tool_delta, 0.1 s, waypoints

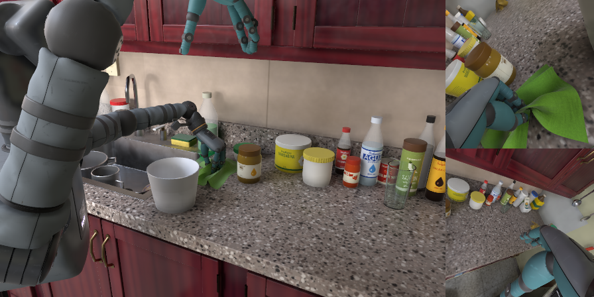R -11 52 645, 0 100 0, 96 0 29, 96, tips 15 -12 123, 21 106 124, 4 106 125, -13 107 122, -28 104 102. L -37 500 1101, 0 100 0, -88 0 48, 0, tips 15 -37 126, 22 -52 126, 4 -52 127, -13 -48 122, -27 -49 109. Camera 1448, 0 36 93, 100 0 0

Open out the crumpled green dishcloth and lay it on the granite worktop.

R500500500500500500500 L501501500t502484495i498510497m501505497r500500500l500500500
